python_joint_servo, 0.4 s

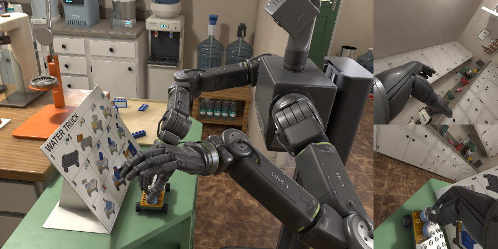R joints 80 -6 -92 86 51 -64 53, 443 223 80, 0 1 -100, 69 72 1, 4, tips 12 28 104, 13 52 105, 5 37 62, -9 34 55, -18 33 50. L joints -35 62 55 139 1 -67 63, 419 518 338, 66 56 -50, -38 -32 -87, 81, tips 13 10 103, 18 -89 104, 3 -90 105, -11 -90 102, -24 -88 86. Torso joints 718. Base. Camera 328 950 690, 3 -88 -47, -100 -6 4
right.servo_j([1.401, -0.101, -1.597, 1.507, 0.897, -1.114, 0.927])
right.gripper.move(0.004)
right.move_thumb(0.012, 0.028, 0.104)
right.move_index(0.013, 0.052, 0.105)
right.move_middle(0.005, 0.037, 0.062)
right.move_ring(-0.009, 0.034, 0.055)
right.move_little(-0.018, 0.033, 0.050)
left.servo_j([-0.607, 1.091, 0.957, 2.421, 0.009, -1.178, 1.105])
left.gripper.move(0.081)
left.move_thumb(0.013, 0.010, 0.103)
left.move_index(0.018, -0.089, 0.104)
left.move_middle(0.003, -0.090, 0.105)
left.move_ring(-0.011, -0.090, 0.102)
left.move_little(-0.024, -0.088, 0.086)
torso.move(0.718)
base.move(0.000, 0.000, 0.000)

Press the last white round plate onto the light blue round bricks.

right.servo_j([1.411, -0.097, -1.588, 1.518, 0.908, -1.129, 0.925])
right.gripper.move(0.010)
right.move_thumb(0.013, 0.023, 0.105)
right.move_index(0.013, 0.055, 0.106)
right.move_middle(0.005, 0.036, 0.062)
right.move_ring(-0.009, 0.034, 0.056)
right.move_little(-0.018, 0.032, 0.050)
left.servo_j([-0.606, 1.092, 0.961, 2.423, 0.013, -1.181, 1.102])
left.move_middle(0.003, -0.089, 0.105)
